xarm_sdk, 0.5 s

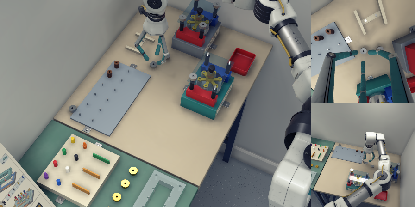R 665 -314 48, -1 0 -100, -78 -63 1, 37, tips 0 -24 200, 21 12 199, -22 13 200. Base. Camera 48 793 1439, 29 -53 -80, -85 -52 4
arm.set_servo_cartesian([664.6, -313.5, 47.9, 179.6, 0.2, -51.3])
arm.set_gripper_position(178)
arm.move_thumb(0.0, -24.5, 199.5)
arm.move_index(21.3, 12.1, 199.5)
arm.move_middle(-21.5, 12.9, 199.6)
base.move(0.0, 0.0, 0.0)

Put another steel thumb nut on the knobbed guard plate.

arm.set_servo_cartesian([668.2, -315.5, 41.0, 180.1, 0.0, -50.3])
arm.move_thumb(0.0, -24.6, 199.5)
arm.move_index(21.5, 11.7, 199.4)
arm.move_middle(-21.4, 12.9, 199.6)
base.move(0.0, 0.1, 0.0)
